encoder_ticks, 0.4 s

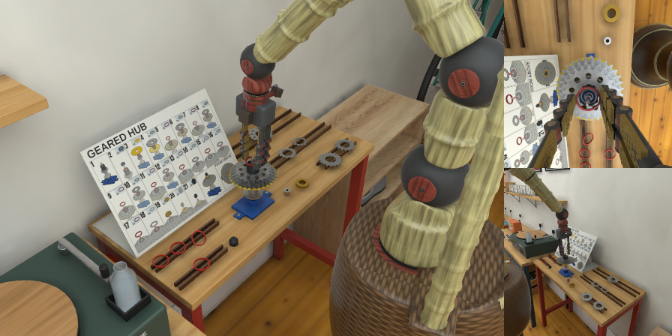R joints 16 -5 39 104 0 39 -90, 479 -131 174, 6 -2 -100, -96 27 -6, 39. Torso joints 213. Base. Camera 55 821 919, 33 -73 -60, -91 -41 -1
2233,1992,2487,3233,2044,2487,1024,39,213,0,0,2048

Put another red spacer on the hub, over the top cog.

2231,2000,2491,3231,2038,2483,1031,29,213,0,0,2048
